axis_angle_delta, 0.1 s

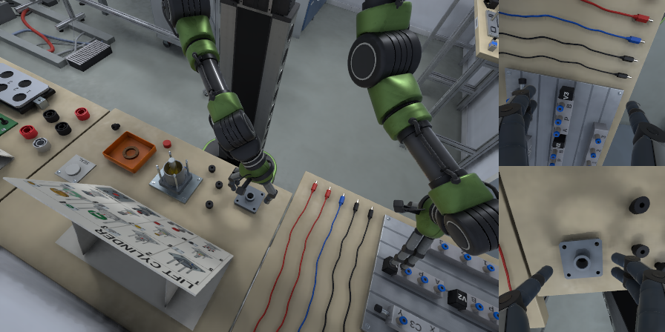R 434 206 51, 1 0 -100, -10 -99 0, 85, tips 0 -52 145, 12 51 147, -12 51 147. L 442 594 139, 0 0 -100, -100 0 0, 126, tips 0 75 145, 12 -74 147, -12 -74 147. Base. Camera 807 267 726, -56 -12 -82, -35 93 10

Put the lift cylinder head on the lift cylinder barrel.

right position: 0.0 0.1 -0.4; gripper: 8.6; thumb: 0.0 -0.1 0.0; index: 0.0 0.0 0.0; middle: 0.0 0.0 0.0
left position: 0.0 0.0 0.0
base: 0.0 0.0 0.0
